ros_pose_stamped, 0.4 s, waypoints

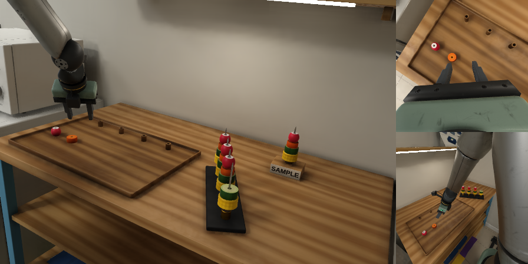R 489 -42 112, 40 30 -87, 59 -81 0, 48. Base. Camera -179 -795 454, 82 44 -36, 49 -86 8
pose: {position: {x: 0.4892, y: -0.0419, z: 0.1120}, orientation: {x: -0.918, y: -0.299, z: -0.246, w: 0.082}}
gripper: {position: 0.0484}
base: {forward: 0.0000, left: 0.0000, turn_left: 0.000}

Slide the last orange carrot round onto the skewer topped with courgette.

pose: {position: {x: 0.4997, y: 0.0126, z: 0.0785}, orientation: {x: -0.916, y: -0.306, z: -0.245, w: 0.083}}
base: {forward: 0.0000, left: -0.0002, turn_left: 0.000}
